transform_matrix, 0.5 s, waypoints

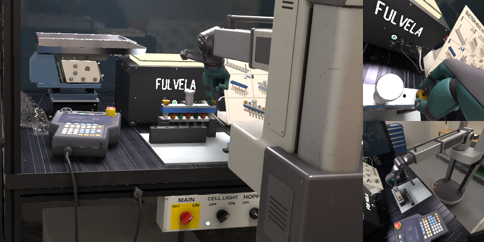R 856 -4 127, 0 -1 -100, 87 -50 0, 2, tips 13 33 122, 19 63 123, 7 35 80, -8 31 74, -18 32 64. Base. Camera -929 640 509, 93 -29 -23, -28 -96 6
matrix: 0.501 0.865 -0.005 0.856 0.865 -0.501 -0.007 -0.004 -0.009 0.000 -1.000 0.127; gripper: 0.002; thumb: 0.013 0.033 0.122; index: 0.019 0.063 0.123; middle: 0.007 0.035 0.080; ring: -0.008 0.031 0.074; little: -0.018 0.032 0.064
base: 0.000 0.000 0.000

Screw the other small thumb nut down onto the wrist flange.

matrix: 0.506 0.863 -0.006 0.855 0.863 -0.506 -0.008 -0.006 -0.010 -0.001 -1.000 0.127; gripper: 0.009; thumb: 0.018 0.027 0.122; index: 0.014 0.070 0.123; little: -0.017 0.032 0.064
